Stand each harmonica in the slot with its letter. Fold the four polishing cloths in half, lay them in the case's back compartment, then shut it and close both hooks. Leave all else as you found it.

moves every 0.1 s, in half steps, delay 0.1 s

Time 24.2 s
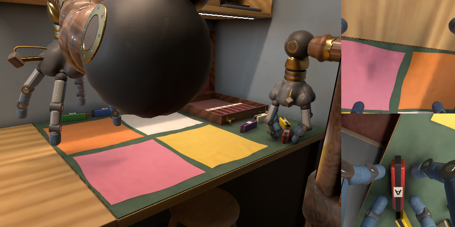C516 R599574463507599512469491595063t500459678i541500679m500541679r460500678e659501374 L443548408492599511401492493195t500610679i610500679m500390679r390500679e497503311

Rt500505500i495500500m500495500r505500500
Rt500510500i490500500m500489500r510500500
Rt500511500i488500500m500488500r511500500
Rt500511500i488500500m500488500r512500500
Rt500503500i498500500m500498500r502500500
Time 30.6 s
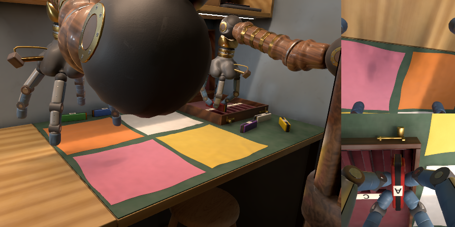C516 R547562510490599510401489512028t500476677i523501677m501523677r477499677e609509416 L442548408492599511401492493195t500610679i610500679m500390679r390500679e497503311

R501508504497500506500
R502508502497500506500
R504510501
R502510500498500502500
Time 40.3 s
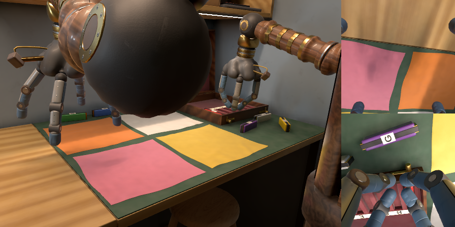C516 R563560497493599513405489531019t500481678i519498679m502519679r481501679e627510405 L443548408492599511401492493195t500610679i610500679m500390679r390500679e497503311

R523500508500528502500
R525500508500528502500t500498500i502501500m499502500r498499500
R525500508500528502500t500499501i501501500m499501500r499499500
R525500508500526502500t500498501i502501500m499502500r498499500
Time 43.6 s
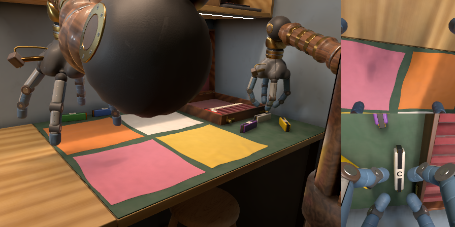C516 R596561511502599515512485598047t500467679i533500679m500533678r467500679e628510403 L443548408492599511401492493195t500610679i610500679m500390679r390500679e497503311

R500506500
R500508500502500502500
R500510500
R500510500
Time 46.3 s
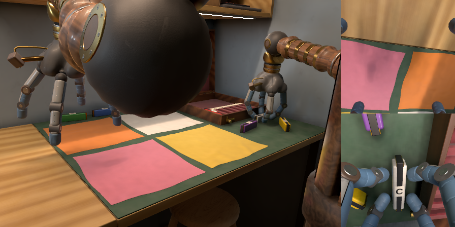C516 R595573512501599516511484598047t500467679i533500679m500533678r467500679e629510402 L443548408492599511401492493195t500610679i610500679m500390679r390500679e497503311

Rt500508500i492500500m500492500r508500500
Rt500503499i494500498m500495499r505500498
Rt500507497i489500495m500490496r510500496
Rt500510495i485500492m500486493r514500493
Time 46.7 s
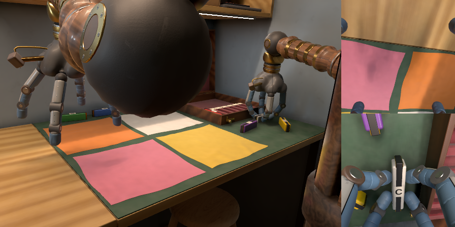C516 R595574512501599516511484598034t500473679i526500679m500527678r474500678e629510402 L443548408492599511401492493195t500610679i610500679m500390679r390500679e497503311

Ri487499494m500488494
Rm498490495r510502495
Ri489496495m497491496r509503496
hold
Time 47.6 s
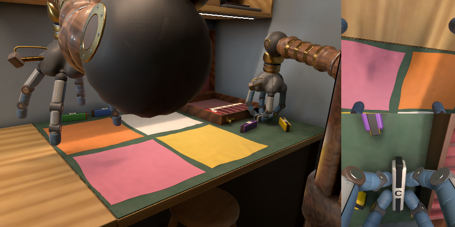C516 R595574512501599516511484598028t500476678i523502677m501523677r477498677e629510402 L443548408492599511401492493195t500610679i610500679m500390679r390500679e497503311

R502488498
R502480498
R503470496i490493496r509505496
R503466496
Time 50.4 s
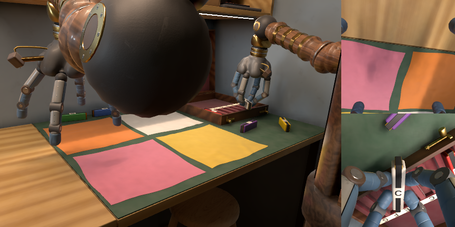C516 R577560514490599513422484561028t500476678i524501677m501523677r477499677e621510410 L443548408492599511401492493195t500610679i610500679m500390679r390500679e497503311

R484500502502474500500
R484498502500472500500
R484498502500472498500
R486500502500472498500
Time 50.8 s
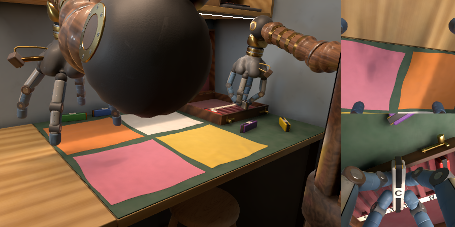C516 R573560515488599511411484543028t500476678i524501678m501523677r477499677e619510412 L443548408492599511401492493195t500610679i610500679m500390679r390500679e497503311

R484500502500472500500
R483498503500474500500
R483498505502476498500
R483500507502478498500t501509495i490491495m491491495r509508495
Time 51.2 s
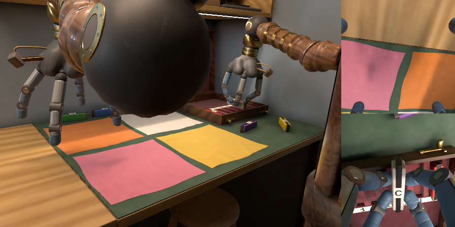C516 R569561516487599508404485523028t500476678i524501678m501523677r477499677e616510414 L443548408492599511401492493195t500610679i610500679m500390679r390500679e497503311

R482500513500482500500
R481500519500490500500
R483502520500496500500e469494519
R485500518500498500500
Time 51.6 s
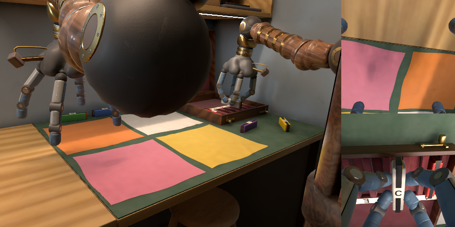C516 R564561519486599507402486512028t500476678i523501678m501523677r477499677e612509418 L443548408492599511401492493195t500610679i610500679m500390679r390500679e497503311

R488500510
R497498508
hold
hold
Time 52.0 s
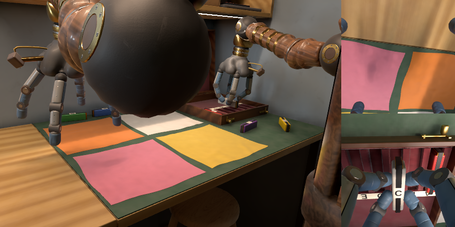C516 R562561522486599507402486512028t500476678i523501678m501523677r477499677e608508421 L442548408492599511401492493195t500610679i610500679m500390679r390500679e497503311

hold
R502500498
hold
R502504498
R502506498
R502508498500498498500
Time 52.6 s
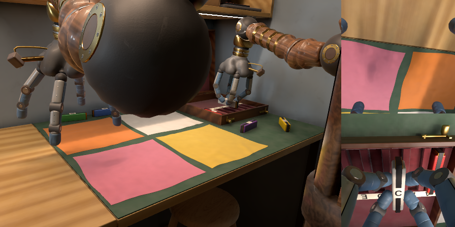C516 R562562522486599507402486512028t500476678i523501678m501523677r477499677e608508421 L443548408492599511401492493195t500610679i610500679m500390679r390500679e497503311

R502510500
R500510500
R502508498502500498500
R502510498
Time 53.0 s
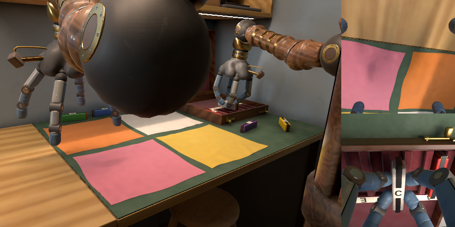C516 R562564522487599507401487511028t500476678i523501678m501523677r477499677e608508421 L443548408492599511401492493195t500610679i610500679m500390679r390500679e497503311

R502510498
R502510498
R502508498
R502508500500498500500
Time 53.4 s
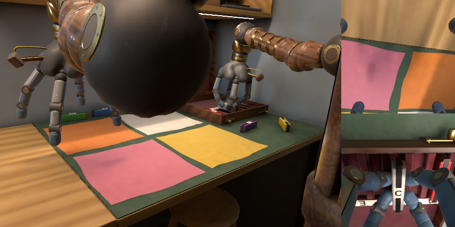C516 R562567522488599507401488511028t500476678i523501678m501523677r477499677e608508420 L443548408492599511401492493195t500610679i610500679m500390679r390500679e497503311

R502508500
R502508498500500500500
R502508498
R502506498
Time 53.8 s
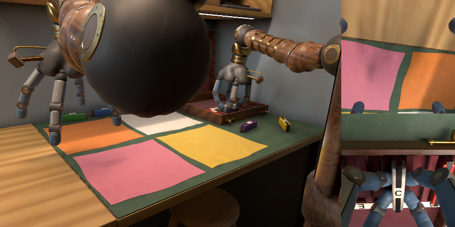C516 R562569522488599507401488510028t500476678i523501678m501523677r477499677e608508420 L443548408492599511401492493195t500610679i610500679m500390679r390500679e497503311

R502504498
R502504498
R502498500
hold
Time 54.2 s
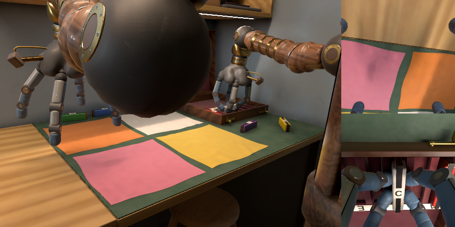C516 R562570522489599507401488510027t500477677i523501678m501524677r477499677e608508420 L443548408492599511401492493195t500610679i610500679m500390679r390500679e497503311

hold
hold
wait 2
R502500498t501506497i491496496m496492496r507504497
Rt500502499i497497499m497497499r503503499
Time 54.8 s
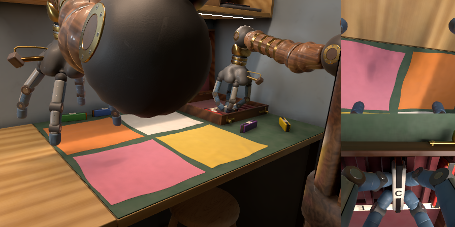C516 R562570522488599507401488510028t500477677i523501678m501524677r477499677e608508420 L443548408492599511401492493195t500610679i610500679m500390679r390500679e497503311

R502498498t500499500i500499500m500501500r499500500
Rt500498500i501499500m500501500
Rt500498500i502499500m499502500r498501500
Rt500498500i502499500m499502500r497501500
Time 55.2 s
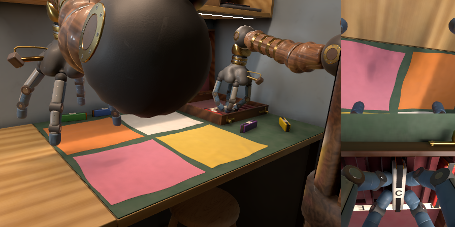C516 R562569522488599507401488510030t500475677i525502678m502525678r476498677e608508420 L442548408492599511401492493195t500610679i610500679m500390679r390500679e497503311

Rt500497500i503499500m499503500r496501500
Rt500497500i503499500
Rt500497500r499500500
Ri501500500
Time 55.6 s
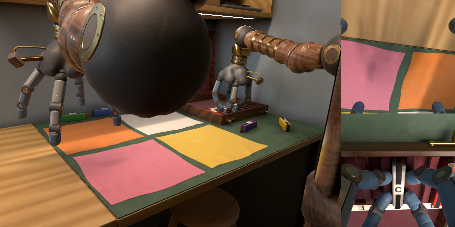C516 R562569522488599507401488510037t500472677i528501678m501528678r472499677e608508420 L443548408492599511401492493195t500610679i610500679m500390679r390500679e497503311

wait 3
R500496498t500499501
R500494498
R502488498i501499500m500501500r499500501
R502484498i502499500m499502500r498501501
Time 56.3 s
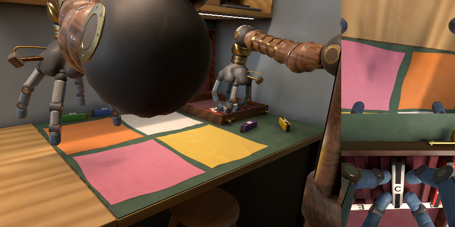C516 R562569522488599507401488510039t500470678i529501678m501528678r472499677e608508420 L443548408492599511401492493195t500610679i610500679m500390679r390500679e497503311

R502488498t500499501m499503501r497501501
R502494500i502499501
Rt500499501
Rt500499500
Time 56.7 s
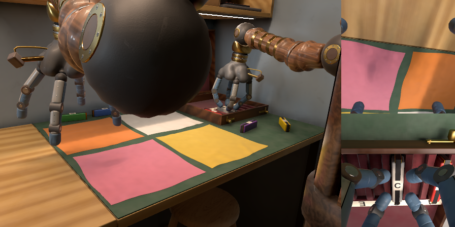C516 R562567522488599507401488510042t500469679i530500678m500531678r470500678e608508420 L443548408492599511401492493195t500610679i610500679m500390679r390500679e497503311

hold
R502498498
R502496498
R502490498
R505486497t500499500i501500500m500502500r498500500
R507484491
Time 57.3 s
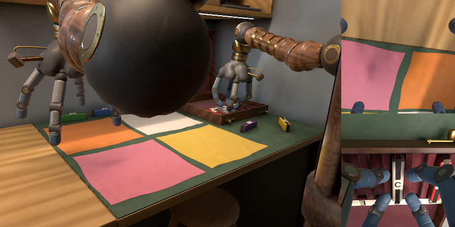C516 R562566522488599507401488510043t500468679i531500679m500531679r469500678e608508420 L443548408492599511401492493195t500610679i610500679m500390679r390500679e497503311

R512482486t500498500i503500500m500503500r497500500
R520482475t500498500i503500500
R528486466t500498500m500502500r498500500
R537490455t500496500i504500500m500504500r496500500
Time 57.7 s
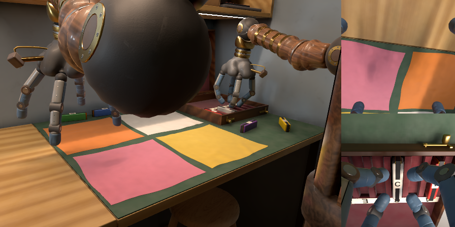C516 R565562519488599508401488510048t500466679i534500679m500534679r466500678e611509418 L442548408492599511401492493195t500610679i610500679m500390679r390500679e497503311

R542492450500502500500t500497500i502500500m500502500r497500500
R544496452498508500500t500497500i504500500m500504500r496500500
R545498460498512500500t500498500
R541498470498516500500i502500500
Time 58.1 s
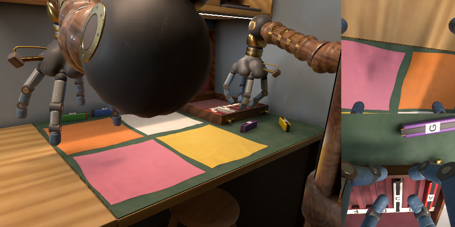C516 R573560508489599508402488513055t500463679i537500679m500537679r463500678e622510409 L443548408492599511401492493195t500610679i610500679m500390679r390500679e497503311

R540500478498520502500
R539500482498524502500
R541500482498526500500
R541500484500526500500
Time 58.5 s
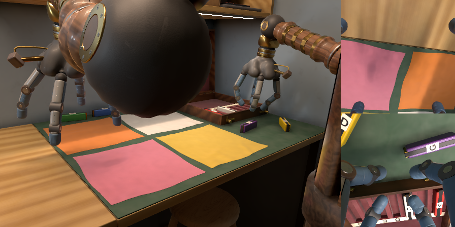C516 R582560503490599509405488528058t500461679i539500679m500539679r461500678e629510403 L443548408492599511401492493195t500610679i610500679m500390679r390500679e497503311

R541500484500528500500
R539500484498528500500
R539500484498526500500
R541502484500526500500
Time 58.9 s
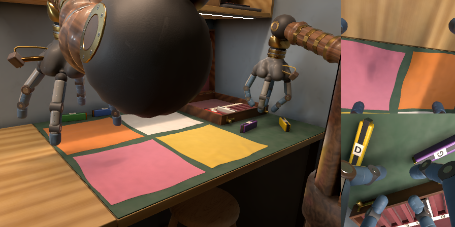C516 R591560500492599510413488548058t500461679i539500679m500539679r461500678e635510398 L443548408492599511401492493195t500610679i610500679m500390679r390500679e497503311

R541502484500526500500
R539500484498524500500
R539500484498526500500
R539500484500526500500
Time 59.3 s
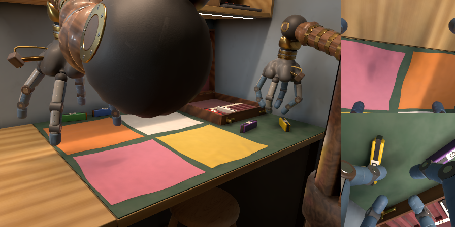C516 R599561496494599511424488564058t500461679i539500679m500539679r461500678e639509393 L443548408492599511401492493195t500610679i610500679m500390679r390500679e497503311

R539500484500524500500
R530500486500520500500
R524500490498516500500
R517500495498510500500
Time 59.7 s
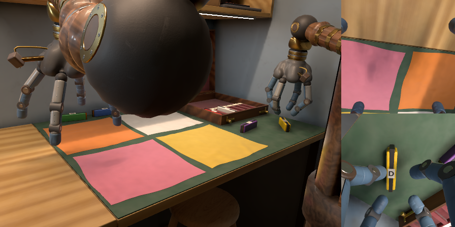C516 R607561493496599512437488577058t500461679i539500679m500539679r461500678e642508388 L443548408492599511401492493195t500610679i610500679m500390679r390500679e497503311

R509500497500506500500
R505500497
hold
hold
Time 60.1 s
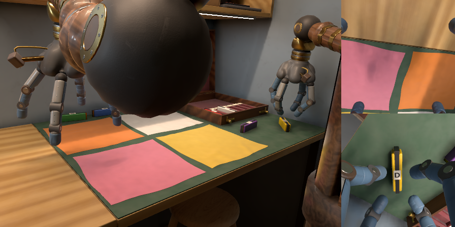C516 R610561492496599511442489580058t500461679i539500679m500539679r461500678e643508386 L443548408492599511401492493195t500610679i610500679m500390679r390500679e497503311

hold
hold
R500504500t500502500i498500500m500498500r502500500
R500512500t500503499i495500498m500496499r503500499
R500518498t500502500i498500500m500499500r501500500
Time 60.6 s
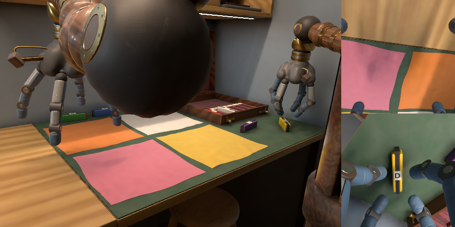C516 R610562492497599511441489580057t500462679i538500679m500538679r462500678e643508386 L443548408492599511401492493195t500610679i610500679m500390679r390500679e497503311

R502522498t500501500i498500500m500498500r501500500
R502524498t500504499i494500498m500494498r506500498e510498500
R502522498t500499500i499500500m500500501r499500500
R500522498t500503499i495500498m500496499r504500499
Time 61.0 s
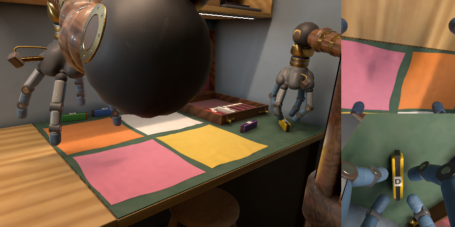C516 R609567492497599511441489580049t500466678i533500678m500534677r466500677e644507386 L443548408492599511401492493195t500610679i610500679m500390679r390500679e497503311

R502520498t500499501i503500501m500502501r499500502
R502518498
R500516498
R500514498i502500501
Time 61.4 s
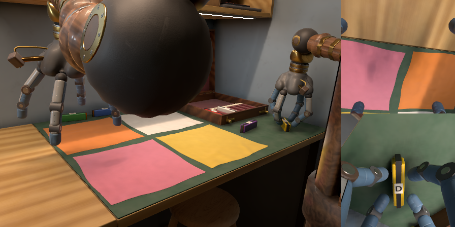C516 R610572492497599511441489580051t500465679i535500678m500535678r465500679e644507386 L443548408492599511401492493195t500610679i610500679m500390679r390500679e497503311

R500508498
R502504498
hold
hold
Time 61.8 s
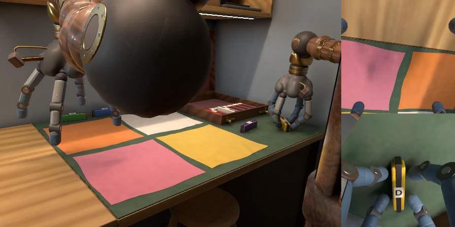C516 R610573492497599511441489580051t500465679i536500679m500535678r465500679e645507386 L443548408492599511401492493195t500610679i610500679m500390679r390500679e497503311

hold
Rt500506500i494500500m500495501r506500500
Rt500511500i489500500m500490501r512500500
Rt500512500i488500500m500488500r512500500
Rt500503499i496500498m500495498r505500498
Rt500505497i492500496m500491496r508500496
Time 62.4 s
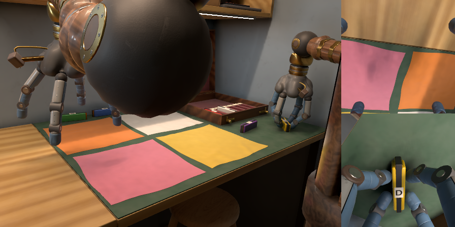C516 R610573492497599511441489580034t500474679i527500679m500528680r474500680e645507386 L443548408492599511401492493195t500610679i610500679m500390679r390500679e497503311

Rt500508495i487500493m500487493r513501493
Rt500510496i486499494m499487494r513501494
Ri488498495
Rt500508496i489497495
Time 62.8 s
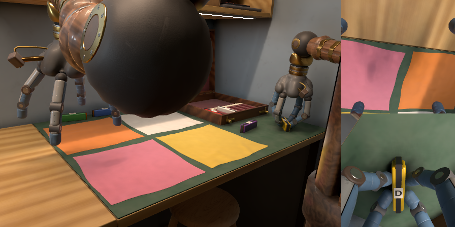C516 R610574492497599511441489580028t500476678i524502677m502524677r477498678e645507386 L443548408492599511401492493195t500610679i610500679m500390679r390500679e497503311

Ri489496495m497490495r511503495
Ri489495495
hold
hold
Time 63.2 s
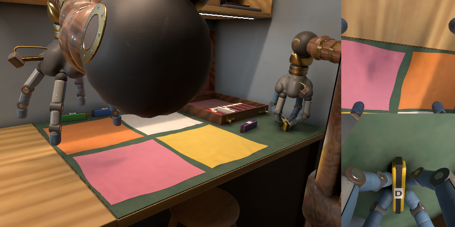C516 R610574492497599511441489580028t500477678i524502677m502524677r478498678e645507386 L443548408492599511401492493195t500610679i610500679m500390679r390500679e497503311

R500498500
R500494500i489494495m496490495r510504495
R500488500
R498482502
R497474504i489493494r510505495
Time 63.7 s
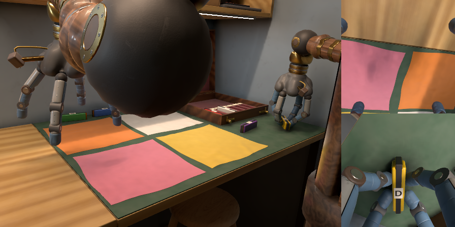C516 R609572493497599511441489580028t500476678i524502678m501524677r478498678e644507386 L443548408492599511401492493195t500610679i610500679m500390679r390500679e497503311

R495468505500498500500
R493470507500494500500
R491472509500492500500i489492495m495491496
R486478510500486500500
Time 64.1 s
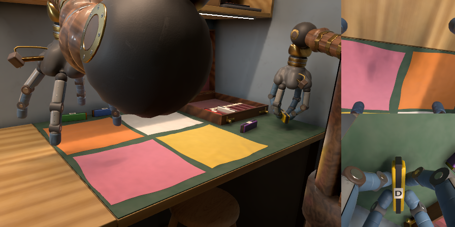C516 R608566494496599511439489579028t500476678i524501677m502524677r478498678e643508388 L443548408492599511401492493195t500610679i610500679m500390679r390500679e497503311

R482486511502480500500
R480492511502478502500
R478492511500476502500i489491494m494491495r510506494
R476494510500474500500
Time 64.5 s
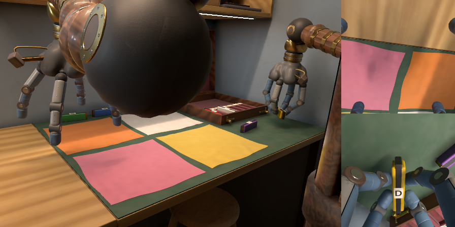C516 R603563497494599511428488568028t500476678i524501678m501524678r478498678e641509391 L443548408492599511401492493195t500610679i610500679m500390679r390500679e497503311

R476494512502474500500
R478494513502472502500
R478494513502472502500
R476496510502472500500
